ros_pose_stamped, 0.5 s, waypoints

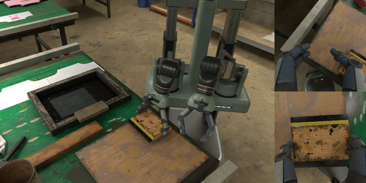R 517 -231 39, 22 -22 -95, -71 -71 0, 126, tips 0 -81 142, 12 81 143, -12 82 142. L 639 -77 118, 49 -16 -86, -26 -97 3, 54, tips 0 36 145, 12 -35 147, -12 -35 146. Camera 1244 -193 747, -79 -11 -60, -13 99 0
right_pose: {position: {x: 0.5170, y: -0.2309, z: 0.0395}, orientation: {x: 0.912, y: -0.378, z: 0.144, w: 0.060}}
right_gripper: {position: 0.1261}
right_thumb: {thumb_x: 0.0000, thumb_y: -0.0811, thumb_z: 0.1419}
right_index: {index_x: 0.0115, index_y: 0.0807, index_z: 0.1426}
right_middle: {middle_x: -0.0115, middle_y: 0.0819, middle_z: 0.1417}
left_pose: {position: {x: 0.6393, y: -0.0768, z: 0.1184}, orientation: {x: 0.957, y: -0.120, z: 0.260, w: 0.050}}
left_gripper: {position: 0.0538}
left_thumb: {thumb_x: 0.0000, thumb_y: 0.0359, thumb_z: 0.1452}
left_index: {index_x: 0.0115, index_y: -0.0350, index_z: 0.1466}
left_middle: {middle_x: -0.0115, middle_y: -0.0349, middle_z: 0.1463}

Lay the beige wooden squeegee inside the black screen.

right_pose: {position: {x: 0.5122, y: -0.2684, z: 0.1025}, orientation: {x: 0.912, y: -0.378, z: 0.147, w: 0.058}}
right_thumb: {thumb_x: 0.0000, thumb_y: -0.0462, thumb_z: 0.1507}
right_index: {index_x: 0.0115, index_y: 0.0521, index_z: 0.1506}
right_middle: {middle_x: -0.0115, middle_y: 0.0545, middle_z: 0.1505}
left_pose: {position: {x: 0.6366, y: -0.0834, z: 0.1177}, orientation: {x: 0.957, y: -0.124, z: 0.258, w: 0.051}}
left_gripper: {position: 0.0545}
left_thumb: {thumb_x: 0.0000, thumb_y: 0.0363, thumb_z: 0.1452}
left_index: {index_x: 0.0115, index_y: -0.0351, index_z: 0.1466}
left_middle: {middle_x: -0.0115, middle_y: -0.0354, middle_z: 0.1463}
